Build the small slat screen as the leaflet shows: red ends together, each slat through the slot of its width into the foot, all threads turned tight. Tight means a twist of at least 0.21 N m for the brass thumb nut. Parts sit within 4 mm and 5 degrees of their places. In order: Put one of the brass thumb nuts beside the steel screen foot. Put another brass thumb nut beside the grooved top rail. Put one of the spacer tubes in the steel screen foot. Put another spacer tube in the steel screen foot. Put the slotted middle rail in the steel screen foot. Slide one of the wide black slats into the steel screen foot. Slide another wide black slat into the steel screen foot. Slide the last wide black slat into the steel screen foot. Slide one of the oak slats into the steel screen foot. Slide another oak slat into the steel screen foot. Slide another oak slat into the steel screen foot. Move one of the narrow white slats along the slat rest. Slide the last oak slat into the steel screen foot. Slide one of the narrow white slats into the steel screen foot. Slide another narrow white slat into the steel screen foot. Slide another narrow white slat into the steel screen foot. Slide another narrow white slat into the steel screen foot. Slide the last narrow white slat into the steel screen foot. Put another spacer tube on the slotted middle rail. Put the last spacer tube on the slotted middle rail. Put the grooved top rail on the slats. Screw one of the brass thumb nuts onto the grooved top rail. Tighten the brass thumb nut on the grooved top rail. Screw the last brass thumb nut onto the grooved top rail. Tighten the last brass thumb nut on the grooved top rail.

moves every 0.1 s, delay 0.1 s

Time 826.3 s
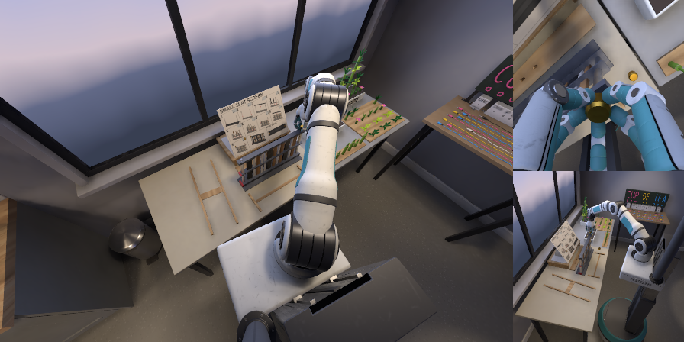C557 R563690449500600500551500414023t500480646i519494646m512516645r488516645l480493645e545583359

R500499498500525500500t500499500i501500500m500501500r500501500l499500500
R500500498500512500500
Rt500499500m500501500r500501500
R499499499i501500500m501501500r499501500l499499500
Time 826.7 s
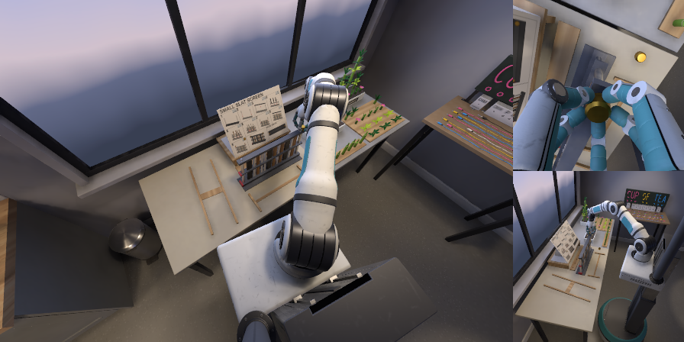C557 R563690450500600500503500400026t500479646i520493646m512517646r488517646l479493646e545583359

Rt500497500i503499500m502503500r498502500l497499500
Rt500496500i504498500r498503500l496498500
Rt500497500l498499500
R500499499501498500500t500498500i503499500m501502500r498503500l499500500
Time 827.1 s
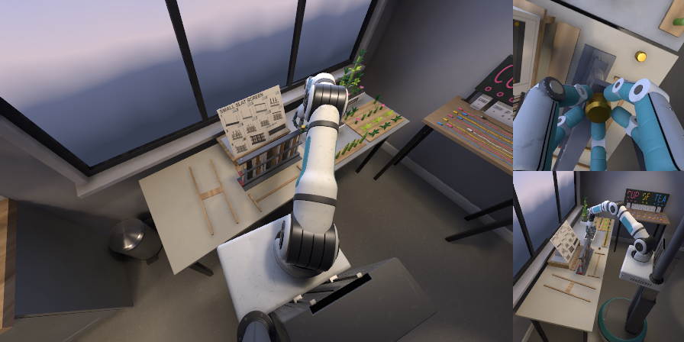C557 R563690450500600500502500400032t500476646i523492646m514519646r486519646l476492646e545584359

R500499499501491500500l499500500
R500498498500481500500t500499501m501502501r499502501l499500501
R500498498500466500500r499501501l499500501
R500499499500454500500
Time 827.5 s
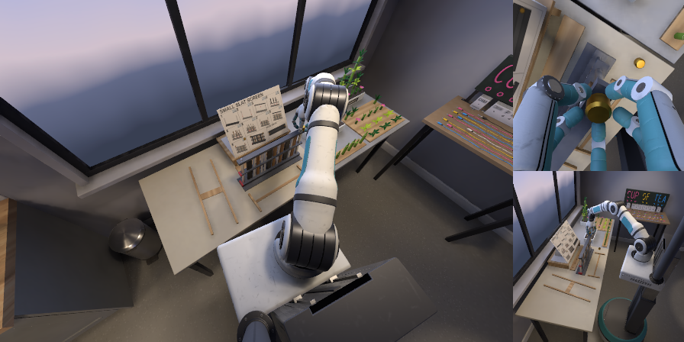C557 R563690450500600500517500401036t500474646i526491646m515521646r485521646l475492646e545583359

R500499499500450500500t500499500
R499499498500449500500
R499498498500448500500
R500498499500448500500
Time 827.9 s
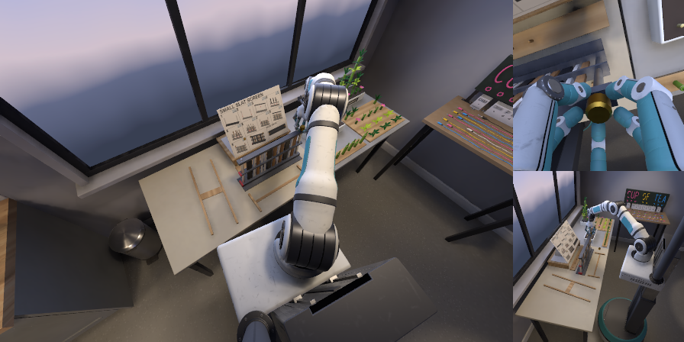C557 R563690449500600500585500447038t500472647i526491646m516522647r484522647l474492647e545584359

R500499499500448500500
R500499499500448500500
R500499499501449500500
R500499498500449500500
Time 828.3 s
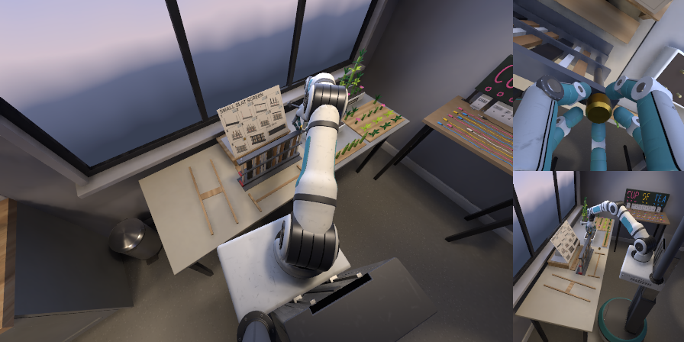C557 R563690450500600500599500514039t500472647i526491646m516522647r484522647l474492647e545584359

R500499498500448500500
R499499499500448500500
R499498499500449500500
R499498498500449500500
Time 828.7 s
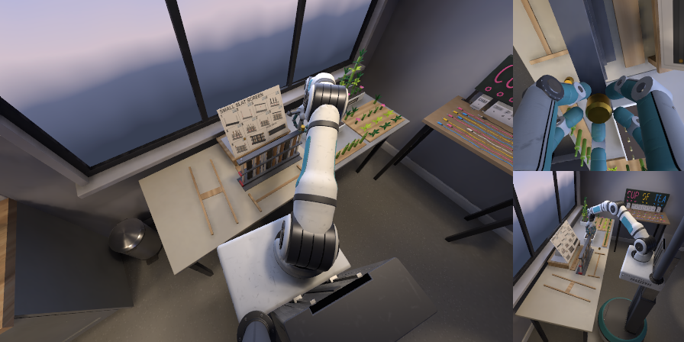C557 R563690450500600500551500586039t500472647i526491646m516522647r484522647l474492647e545583359

R500499498500448500500
R500499499500448500500
R500499499500448500500
R500499499500448500500
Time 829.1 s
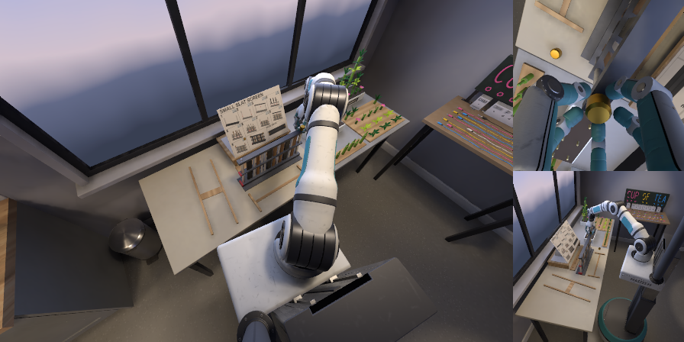C557 R563690450500600500484500599039t500472647i526491646m516522647r484522647l474492647e545583359

R500499498500449500500
R500498498500449500500
R499498499500448500500
R499499499500448500500
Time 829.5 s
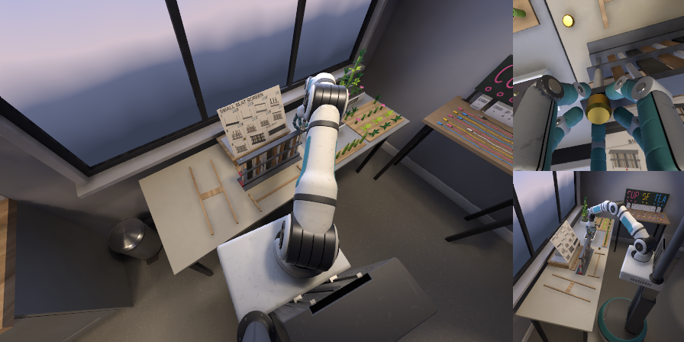C557 R563690450500600500418500558039t500472647i526491646m516522647r484522647l474492647e545583359

R500499499500449500500
R500499499501449500500
R500499498501448500500
R500498498500448500500
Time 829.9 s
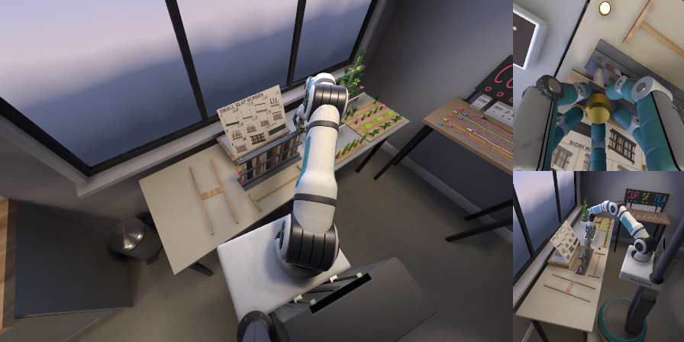C557 R563690450500600500404500473039t500472647i526491646m516522647r484522647l474492647e545584359

R499498499500448500500
R499499499500452500500t500503500i499501501m499498500r501498500l502501500
R500499499500464500500t500506500i496501501m497496500r503496500l505502500
R500499498501477500500i496502500m497496500r503496500
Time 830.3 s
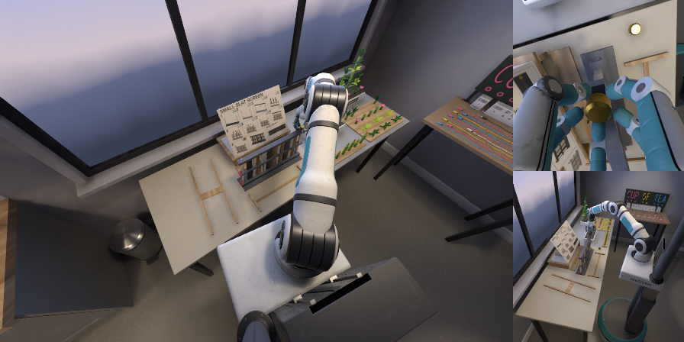C557 R563690450500600500442500418038t500473647i526492646m516522647r484522647l475492647e545584359

R500499498501489500500t500506500i494502500m497496500r503496500l505502500
Rt500502499i496501499m498498499r502498499l503501499
Rt500505498i493502497m496495497r504495497l507502497
Rt500508495i490503494m494491494r507491494l510503494
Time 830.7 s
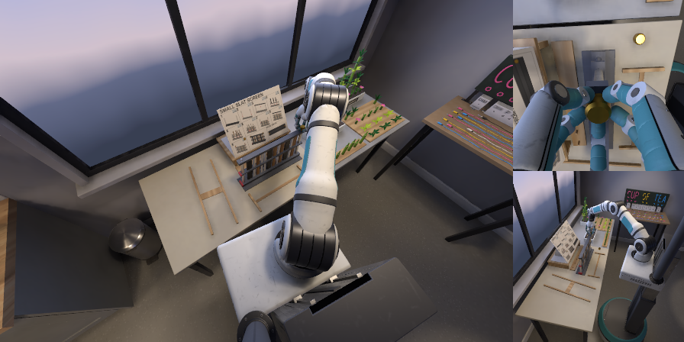C557 R563690450500600500461500408027t500479647i520493647m512517646r487518647l480494647e545583359

Ri490504494r507490494l511503494
Rt500508496
Rr506491495
R499497498
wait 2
R500497498500508500500
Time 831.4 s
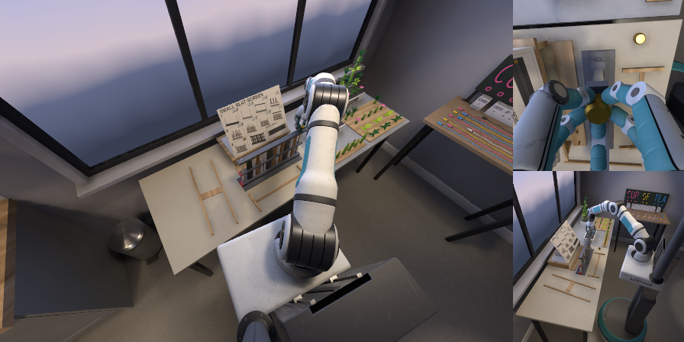C557 R563690449500600500461500408024t500480646i519494646m511516645r488517646l481494646e545583358

R500498498500518500500
R500498498500533500500
R499498498500546500500
R499498498500551500500
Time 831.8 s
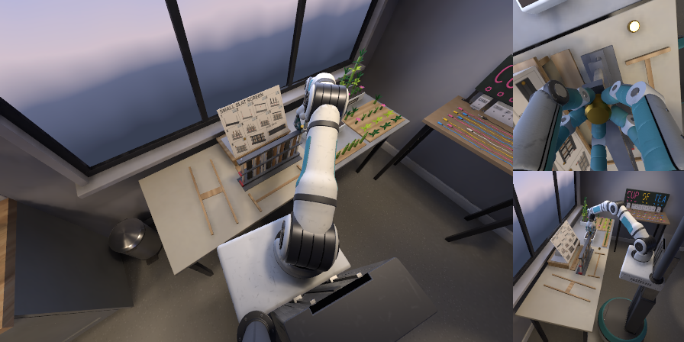C557 R563690449500600500429500429024t500480646i519493646m512516645r488517646l481494646e545583358

R500497498500551500500
R500497498500551500500
R500498498500552500500
R500497498500552500500i492504496r505490495l510502495
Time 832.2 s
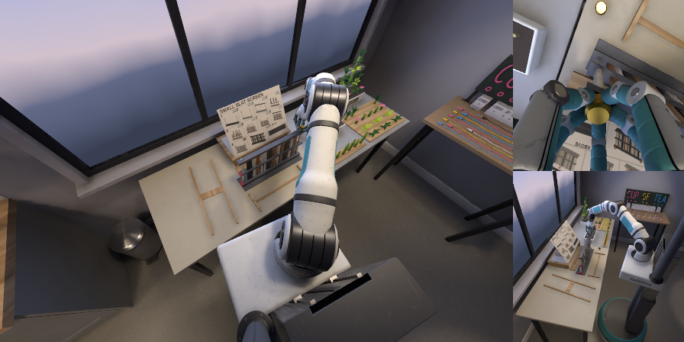C557 R563690449500600500400500500024t500480646i519494645m511516645r488517646l481494646e545583358

R500497498500552500500
R500498498500552500500
R500497498500552500500
R500497498500552500500
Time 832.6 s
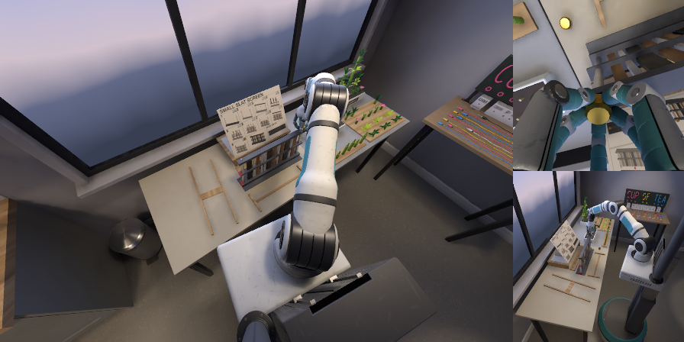C557 R563690449500600500430500572024t500480646i519494646m511516645r488517646l481494646e545583358

R500497498500552500500
R500497498500552500500
R500497498500552500500
R500497498500551500500
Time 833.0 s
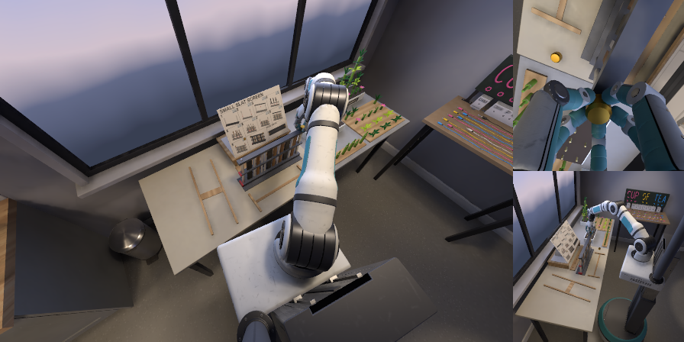C557 R563690449500600500503500600025t500480646i519494646m512516645r488517646l481494646e545583358

R500497498500551500500
R500497498500552500500
R500497498500552500500
R500497498500552500500
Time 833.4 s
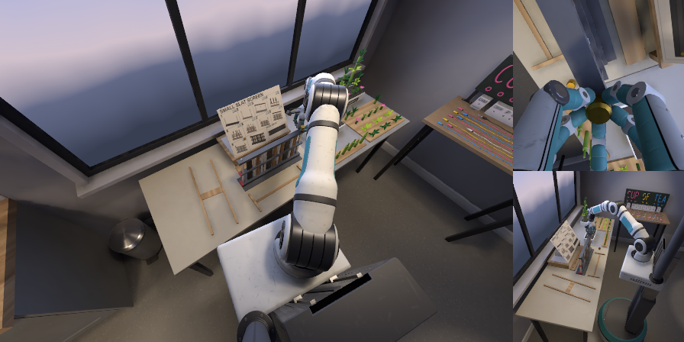C557 R563690449500600500573500568024t500480646i519494646m512516645r488517646l481494646e545583358

R500497498500552500500
R500497498500552500500
R500497498501552500500
R500497498501552500500m493493496r504489494l510501495
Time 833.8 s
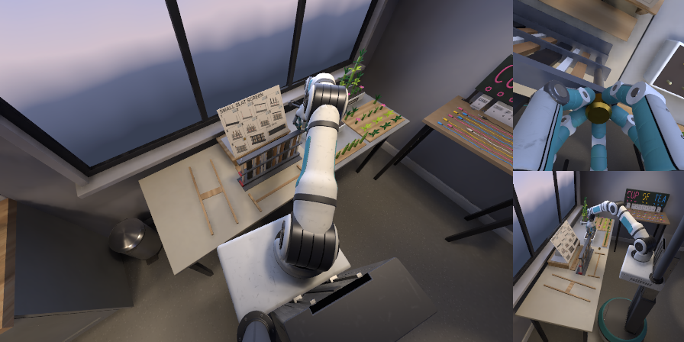C557 R563690449500600500600500495024t500480646i519494646m512516645r488517646l481494646e545584359

R499497498500552500500
R499497498500552500500
R499497498500551500500
R499497498500551500500
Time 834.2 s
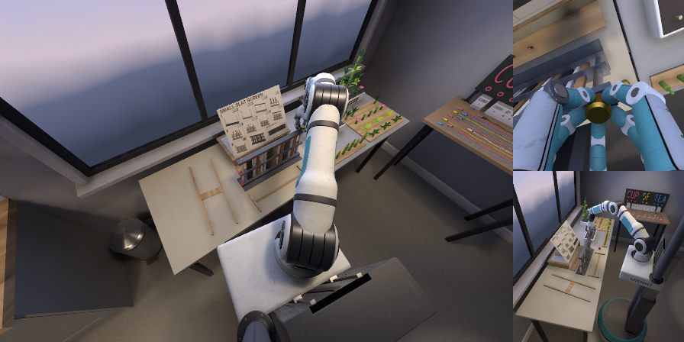C557 R563690449500600500573500432024t500480646i519494646m511516646r488516646l481494646e545583358

R499497498500550500500t500506497i493504497m496495497r504493496l507502497
R499497498500538500500t500502499i498501499m499498499r501498499l503501499
R499497498500524500500t500499500i501500500m500501500r500501500l500500499
R500498498500512500500m500501500l500500499
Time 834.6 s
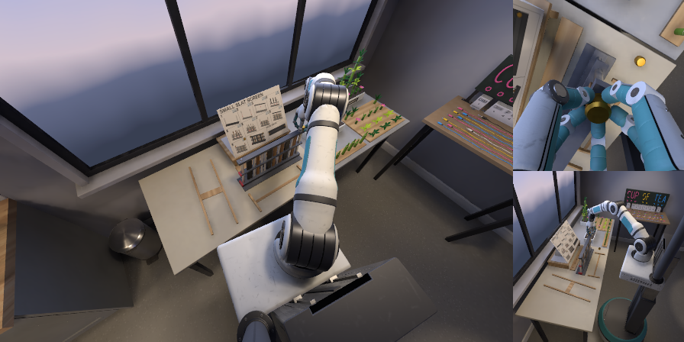C557 R563690449500600500508500400026t500479647i520493646m512516646r488517646l481494646e545583358

Rm500501500r499500500l500500499
Rt500499500i501500500m501501500r499500500l499499500
Rt500497500i503500500m502502500r498502500l497499500
Rt500496500i505499500m503503500r498503500l496498500
Ri503499500m502503500r498503500l497499500
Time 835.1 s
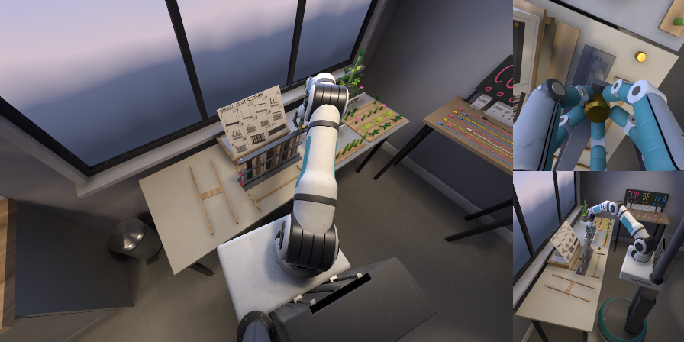C557 R563690449500600500502500400029t500476647i522492646m513518646r486518646l479493646e545583359

R499499499i502499500m502503500l497499500
Rt500499500i501500500r499502500l498500501
Ri501500500m501502501
hold
Ri501500500
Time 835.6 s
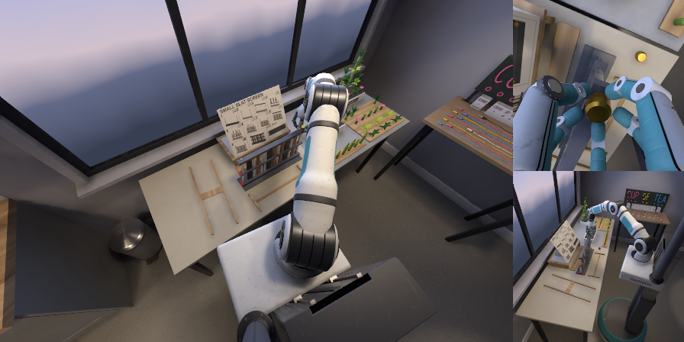C557 R563690449500600500502500400038t500473647i526492646m516522647r484522646l474492647e545583359

hold
R500499499500496500500
R500499499500488500500
R500499498500475500500
R500499498500460500500
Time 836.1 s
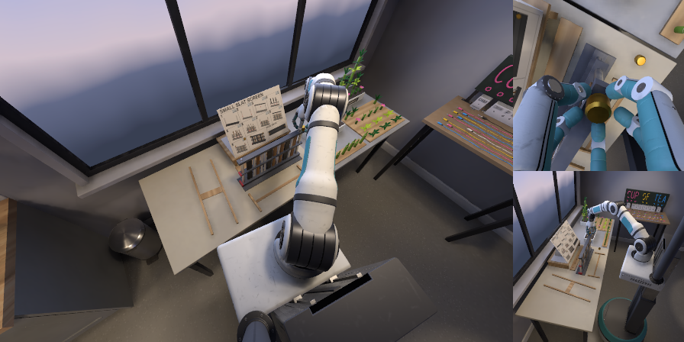C557 R563690450500600500516500401038t500473647i526492646m516522647r484522646l474492647e545584359

R499499499501452500500
R499499499501449500500
R500498498500448500500
R500498498500448500500
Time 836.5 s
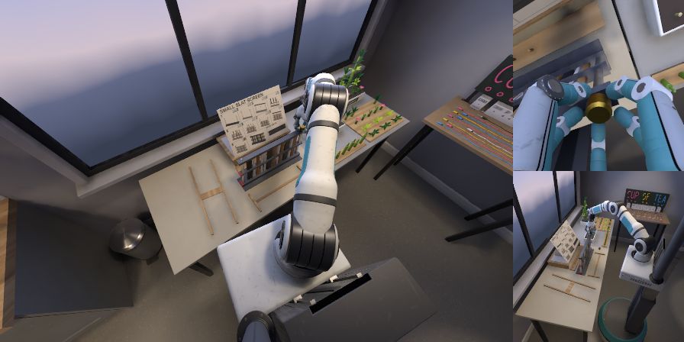C557 R563690449500600500578500437038t500473647i526492646m516522647r484522646l474492647e545583359

R500499499500449500500
R500499499500449500500
R499499499500448500500
R499499498500448500500
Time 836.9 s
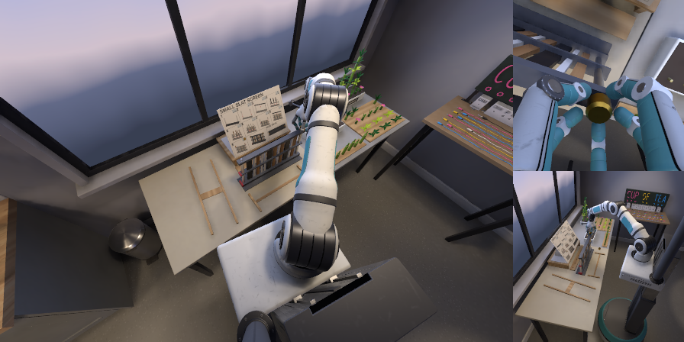C557 R563690449500600500599500511038t500473647i526492646m516522647r484522646l474492647e545584359

R500499498500448500500
R500498499500448500500
R500498499500449500500
R500499499500449500500
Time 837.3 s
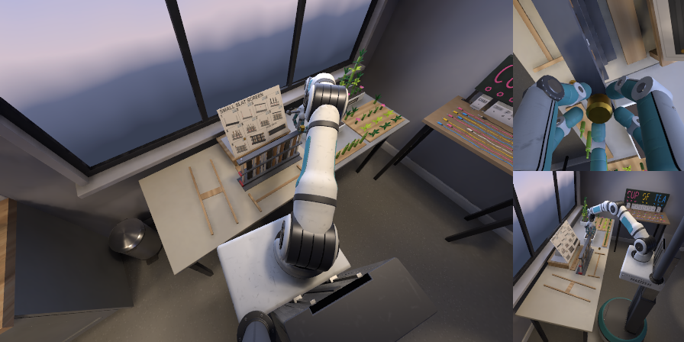C557 R563690450500600500561500579038t500473647i526492646m516522647r484522646l474492647e545584359

R500499499500448500500
R499499498500448500500
R499499498500449500500
R500498499500449500500
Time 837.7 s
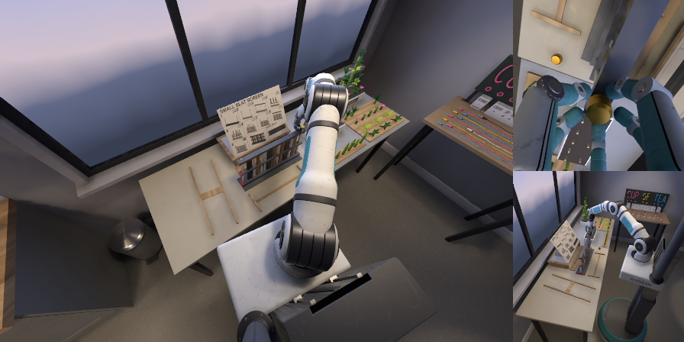C557 R563690449500600500496500600038t500473647i526492646m516522647r484522646l474492647e545584359

R500498499500448500500
R500499498500448500500
R499499498500448500500
R499499499500448500500
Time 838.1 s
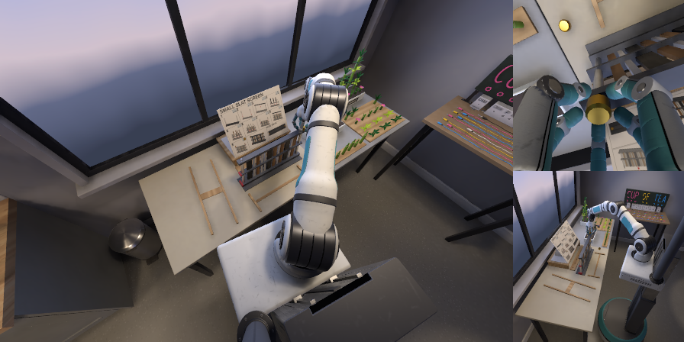C557 R563690449500600500420500559038t500473647i526492646m516522647r484522646l474492647e545584359

R500499499500449500500
R500499499500449500500
R500498499501448500500
R499498498501448500500
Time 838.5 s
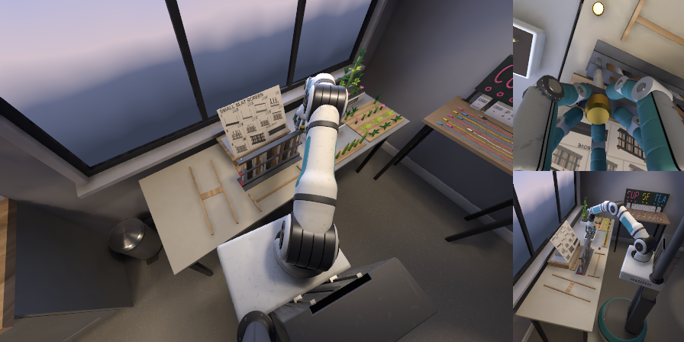C557 R563690450500600500401500484038t500473647i526492646m516522647r484522646l474492647e545584359

R500499498500449500500
R500499499500449500500
R500499499500456500500t500504500i497501500m498497500r502498500l504501500
R500499498500469500500t500505500i496501500m497495500r502497500l505502500
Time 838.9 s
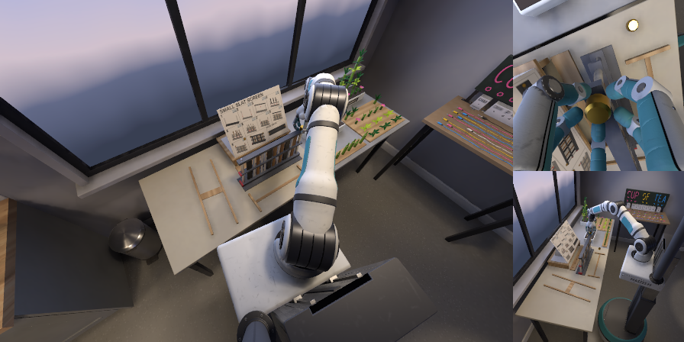C557 R563690450500600500440500420038t500473647i526492646m516522647r484522646l474492647e545584359

R499499498500482500500t500505500i495501500m497495500r502497500l505502500
R499498499500493500500t500505500i495501500m497495500r502496500l505502500
Rt500501499i495502500r503497500
R500499498t500502499i499501500m498498499r501500500l502501499
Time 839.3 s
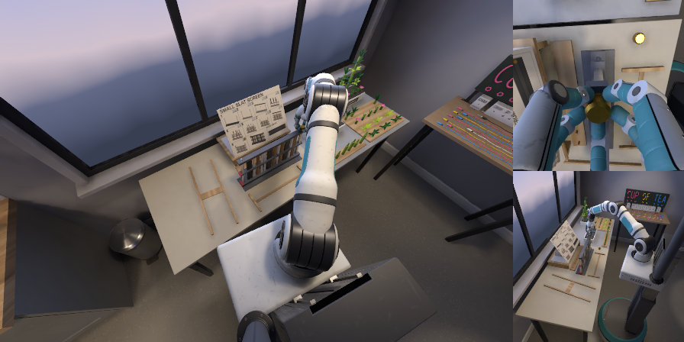C557 R563690450500600500461500408028t500478647i521493647m513517647r487518646l479493647e545584359

Rt500505498i496502498m496495497r502497498l506502497
R500499498500504500500t500508497i493502496m494492495r504494496l510503495
R500499498500512500500t500507497l510503495
R500499498500525500500i493502496m494492495l510503495
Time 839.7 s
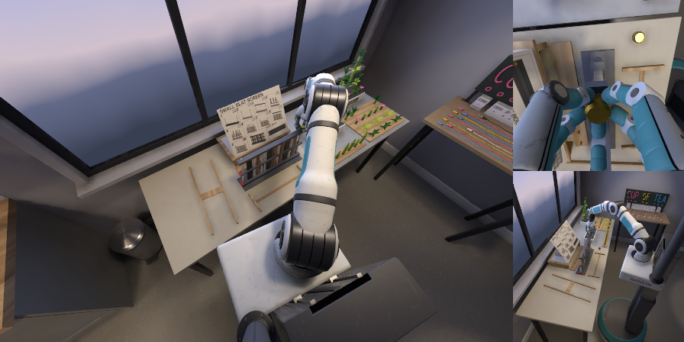C557 R563690449500600500458500409025t500479647i519494646m512516647r488516645l480494647e545584359

R500499498500540500500i494502497r503496498l509503495
R500499498500549500500t500507497r503495498l510503495
R500499498500551500500t500508496i492502496m493491494r504494496l512503494
R499499498500552500500i491503495m492490493r505492495l513504493
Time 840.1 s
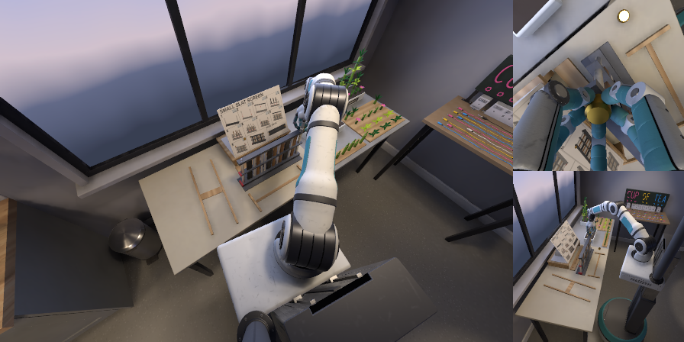C557 R563690449500600500412500453024t500480647i519494646m512516647r489516645l480494647e545584359

R500498498500552500500
R500498498500552500500t500508496r504493496
R500498498500552500500
R500498498500551500500
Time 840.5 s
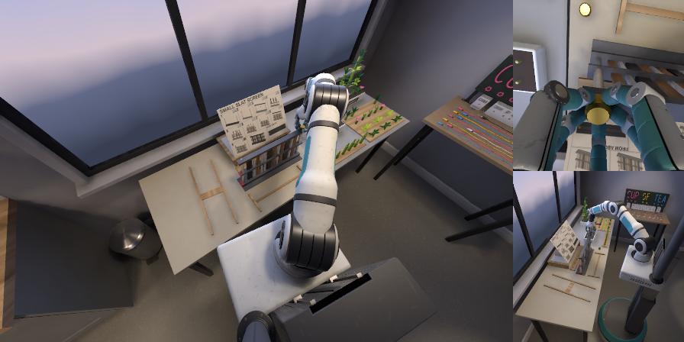C557 R563690449500600500405500530024t500480646i518494645m512516646r489516645l480494646e545583359

R500498498500551500500
R500498498500552500500
R500498498500552500500
R500498498500552500500
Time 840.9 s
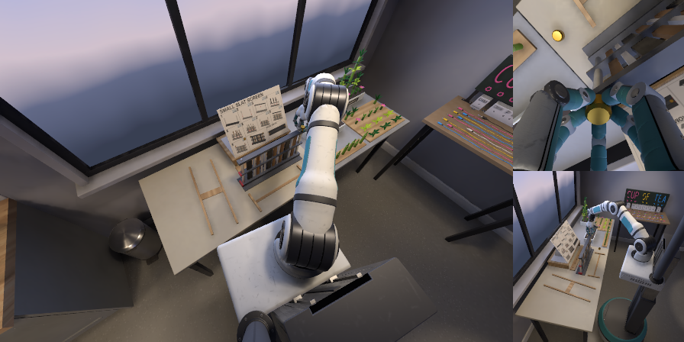C557 R563691449500600500455500589024t500480646i518494645m512517646r489517645l480494646e545583358

R500498498500552500500
R500498498500552500500
R500498498500552500500i491501496
R500498498500551500500
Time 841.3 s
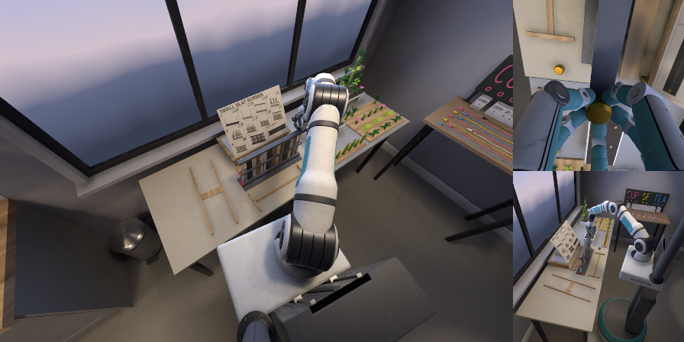C557 R563691449500600500523500597024t500480646i519494645m512517647r489517645l481494646e545583358

R500498498500551500500
R500498498500552500500
R500498498500552500500
R500498498500552500500
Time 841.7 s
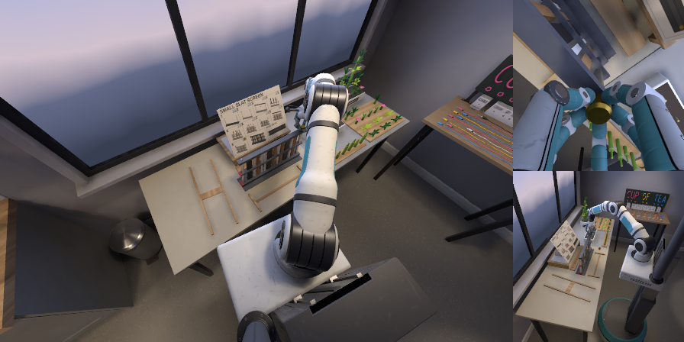C557 R563691449500600500590500544024t500480646i519494646m512516646r489517645l481494646e545583359

R500498498500552500500
R500498498500552500500
R500498498500551500500
R499497498500551500500
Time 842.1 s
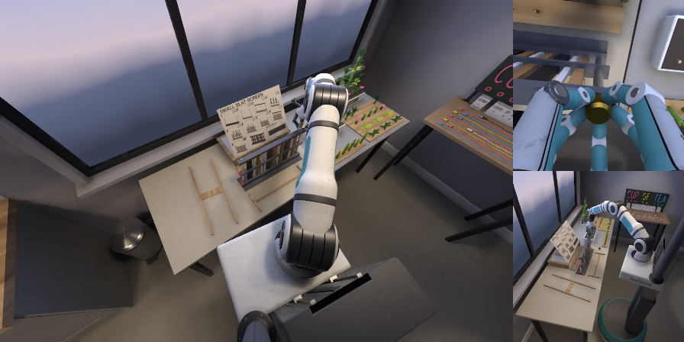C557 R563691449500600500597500475024t500480646i519494646m512516646r489516645l481494646e545584359

R499497498500552500500
R500498498500552500500
R500497498500552500500
R500497498500544500500t500504498i495502498m495495497r501496498l506502497
